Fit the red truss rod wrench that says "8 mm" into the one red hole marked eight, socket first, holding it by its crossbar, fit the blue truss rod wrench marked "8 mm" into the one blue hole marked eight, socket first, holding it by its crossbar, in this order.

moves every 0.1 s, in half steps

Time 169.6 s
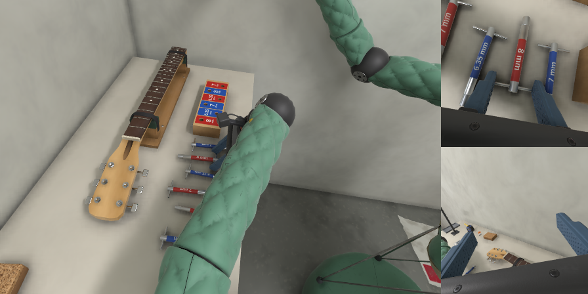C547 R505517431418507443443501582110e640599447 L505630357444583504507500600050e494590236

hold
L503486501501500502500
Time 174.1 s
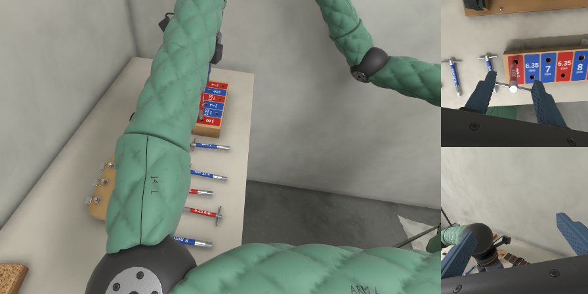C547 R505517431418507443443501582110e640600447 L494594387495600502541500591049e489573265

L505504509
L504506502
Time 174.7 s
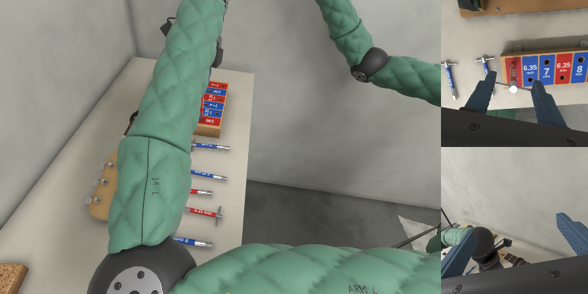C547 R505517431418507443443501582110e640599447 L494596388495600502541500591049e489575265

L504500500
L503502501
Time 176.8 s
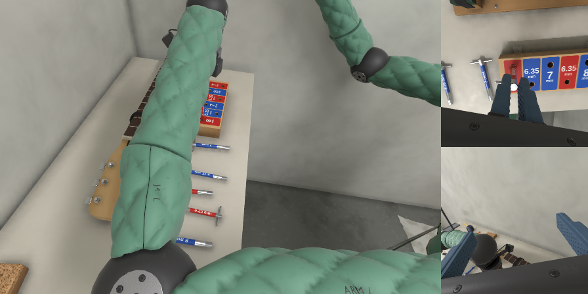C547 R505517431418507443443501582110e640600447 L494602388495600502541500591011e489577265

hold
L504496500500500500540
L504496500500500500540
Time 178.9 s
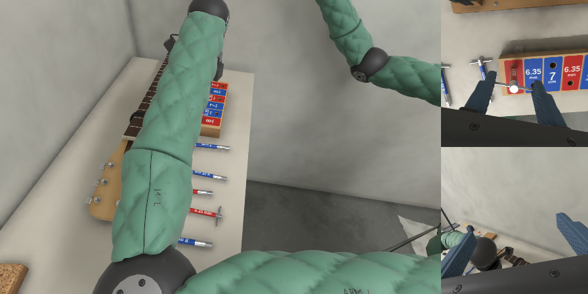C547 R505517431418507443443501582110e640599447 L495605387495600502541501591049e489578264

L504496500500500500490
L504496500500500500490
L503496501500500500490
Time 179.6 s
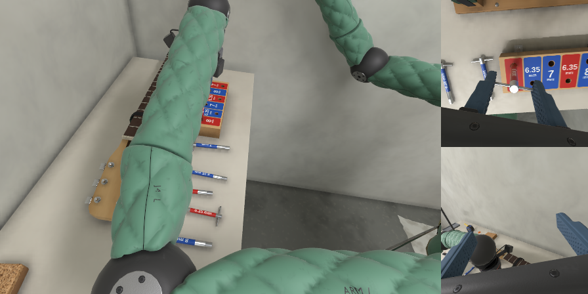C547 R505517431418507443443501582110e640600447 L495602388494600502541501591049e489577264

L503474501
L502480499502500499500
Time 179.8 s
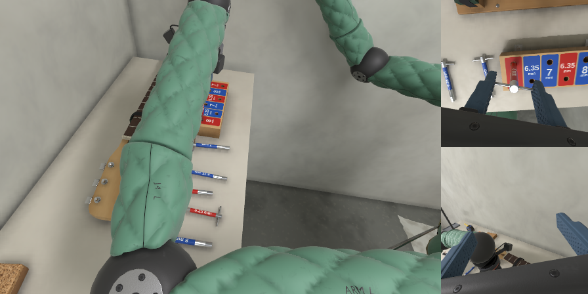C547 R505517431418507443443501582110e640600447 L495600388495600502541501591049e489577265

hold
hold
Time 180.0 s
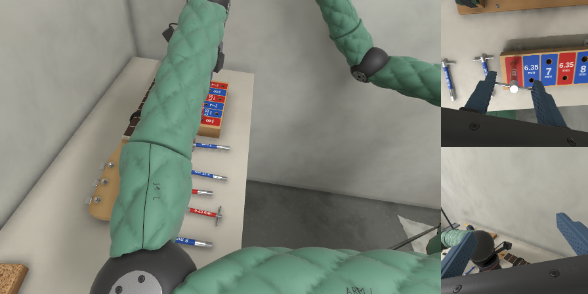C547 R505517431418507443443501582110e640600447 L495599387495600502541500591049e489576265

hold
L503506501
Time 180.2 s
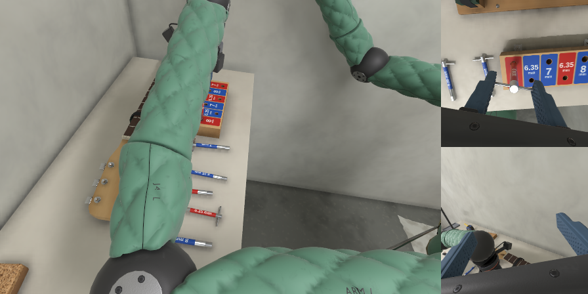C547 R505517431418507443443501582110e640599447 L495599387495600502541500591049e489576265

L503514501
L503520501
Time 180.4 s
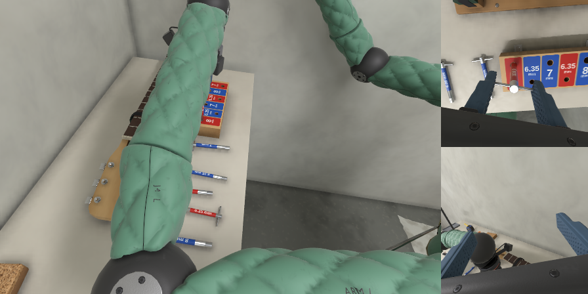C547 R505517431418507443443501582110e640599447 L495601388495600502541500591049e489577264

L504520500
L504516500
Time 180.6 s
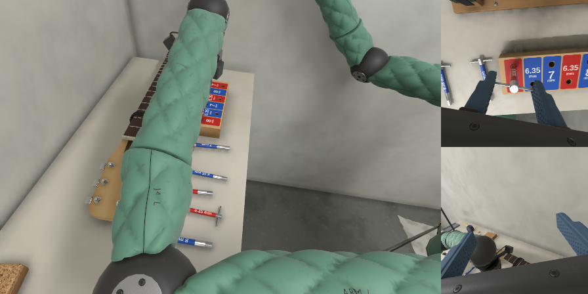C547 R505517431418507443443501582110e640599447 L495604387495600502541500591049e489578264

L503508501
L503502501
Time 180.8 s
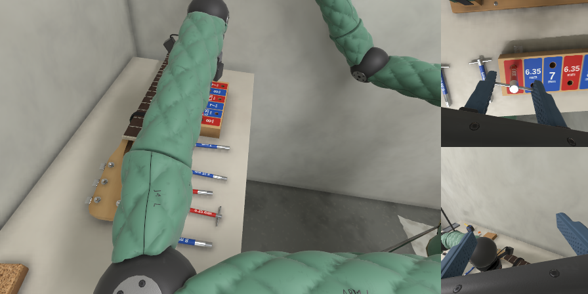C547 R505516431418507443443501582110e640599447 L495605388495600502541500591049e489579264

hold
hold
L503500501500500500510
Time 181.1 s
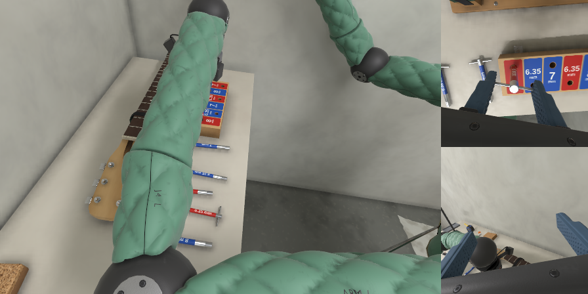C547 R505517431418507443443501582110e640600447 L495605388495600502541500591049e489579264

L503500501500500500509
hold
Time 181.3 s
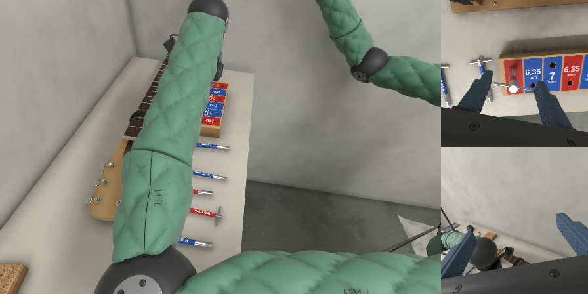C547 R505517431418507443443501582110e640600447 L495605388495600502541500591058e489579264

hold
L503492498
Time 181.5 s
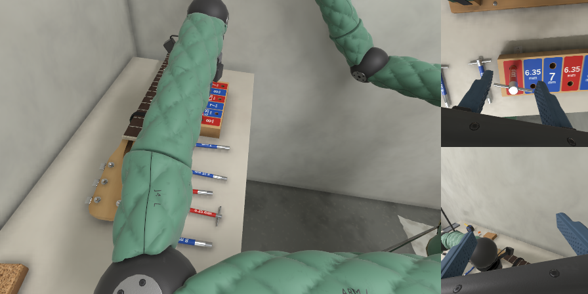C547 R505517431418507443443501582110e640600447 L495606388495600502541500591058e489579264

L505474497
L505458492
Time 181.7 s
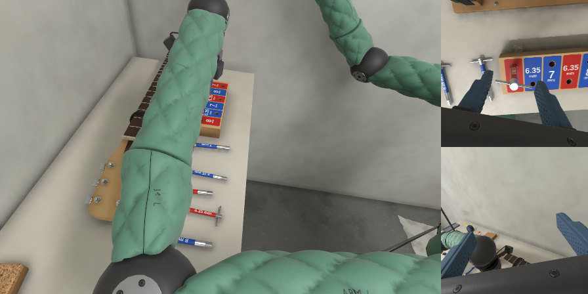C547 R505517431418507443443501582110e640599447 L495603387495600502541500591058e489578264

L502464464501496506500e501486474
L498480431503492512500
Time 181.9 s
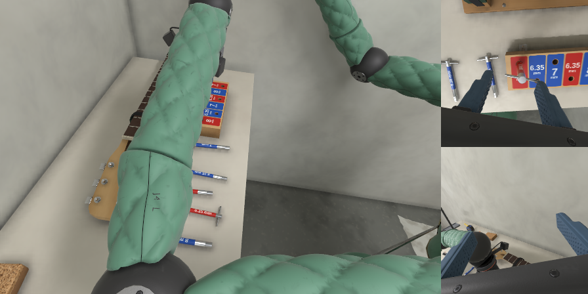C547 R505517431418507443443501582110e640599447 L495600382492600503539501592058e489576261

L495498405505490516500
R503496498 L496512400505492516500
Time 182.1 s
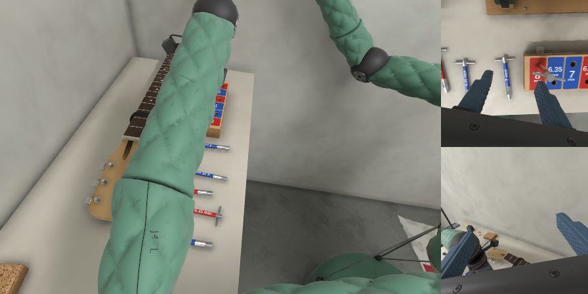C547 R505516430418507444443501582110e640599447 L494600372485599505536501593058e490576250

L495520398503490517500
L494518401503490517500
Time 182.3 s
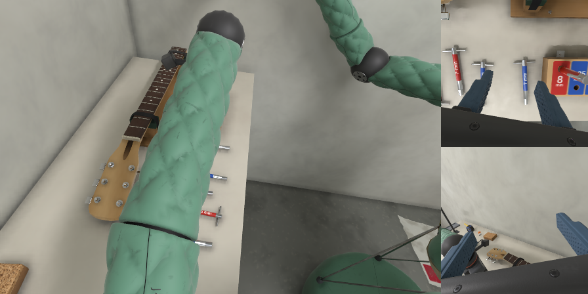C547 R505517430418507444443501582110e640599447 L493603361479598505533502594058e492576238

L494514401505490516500
R505496501 L497512397505490516500
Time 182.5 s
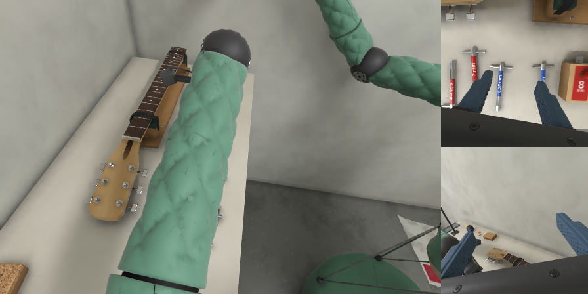C547 R505517431418507443443501582110e640600447 L492605350473596507529502596058e496576226

L497510397503490517500
R504496500 L496508395503490517500
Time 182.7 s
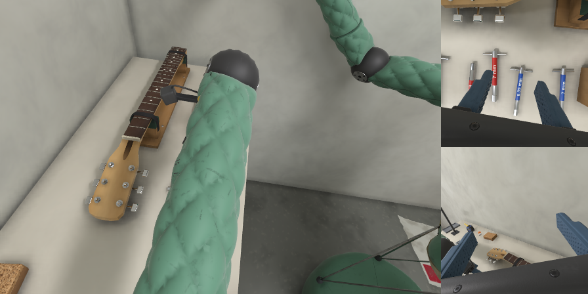C547 R505516431418507443443501582110e640600447 L491606338466594507525502597058e500575213

L494504396505490516500
L495502394505490516500
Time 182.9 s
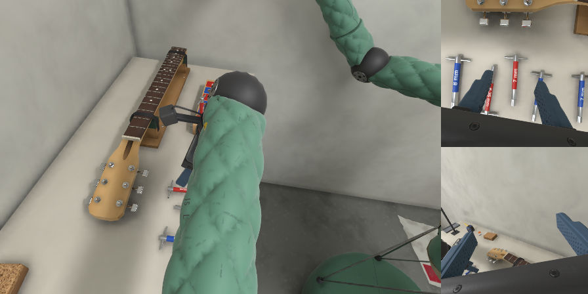C547 R505517431418507443443501582110e640600447 L490607327461592508521501598058e507573201

L496502395503490517500
L495502398503490517500
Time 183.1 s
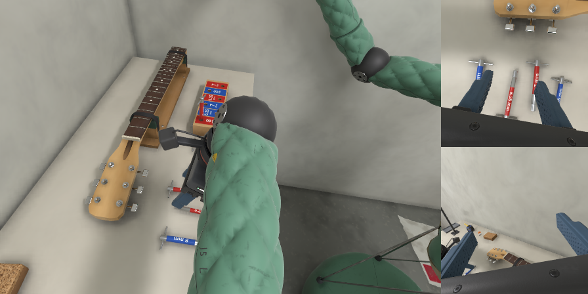C547 R505516431418507444443501582110e640600447 L489608315454589507518501598058e514571189

L496508407505492516500e571484413
L498520419504492514500e565488429
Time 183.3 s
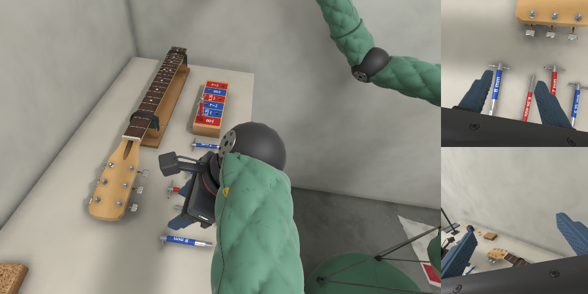C547 R505516431418507443443501582110e640600447 L488609306449586508515500599058e523569178

L499532452e536498462
L501536483e509496492
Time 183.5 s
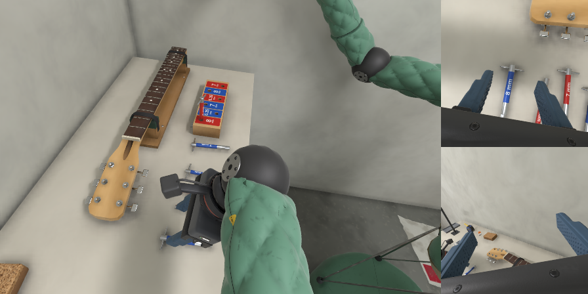C547 R505516431418507444443501582110e640600447 L488613302447585507513500599058e528568172

L502522499e494500506
R503498501
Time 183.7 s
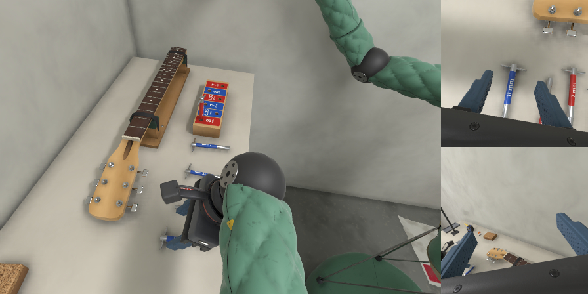C547 R505517431418507443443501582110e640600447 L488615302448585507513500599058e528568172

L503494501
hold
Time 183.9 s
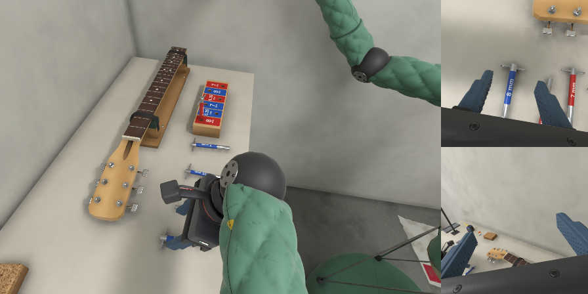C547 R505517431418507443443501582110e640600447 L488615301448585507513500599058e529568172

R503496498 L500498500
L491514501
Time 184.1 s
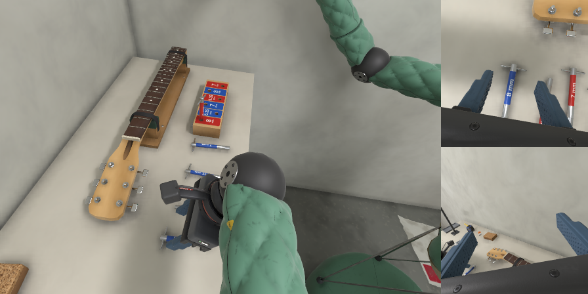C547 R505517430418507443443501582110e640600447 L488616301448585507513500599058e529568172

L480530502500498500500
L477536504
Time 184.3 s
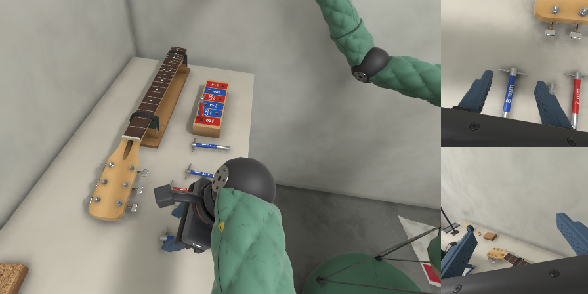C547 R505517431418507444443501582110e640600447 L485620302448585506512500599058e528568173

R504496500 L479538503
L480532502
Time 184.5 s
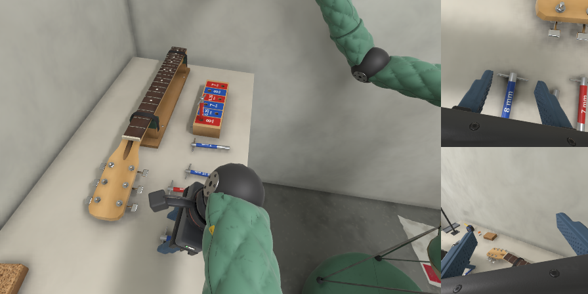C547 R505517431418507444443501582110e640600447 L482625302448585506512500599058e527568174

L487524501
L488518500
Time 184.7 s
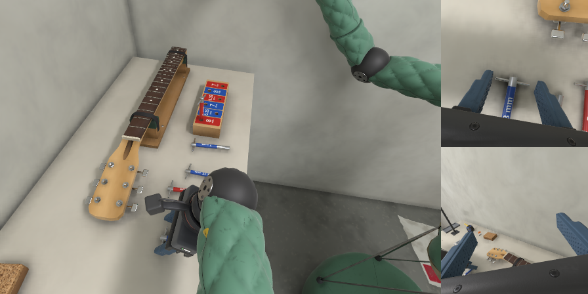C547 R505517431418507443443501582110e640600447 L481627303448585506512500599058e526568174

L488516500501500502500
L493510500
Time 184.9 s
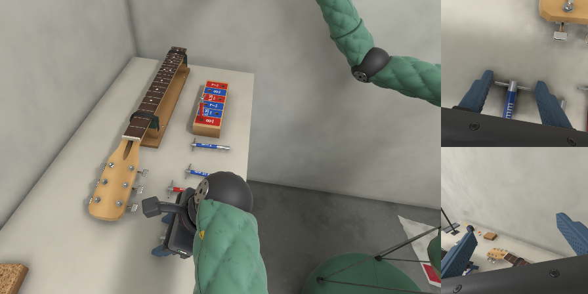C547 R505517431418507444443501582110e640600447 L479630303447585507512500599058e526568175

L500504500
L503498501
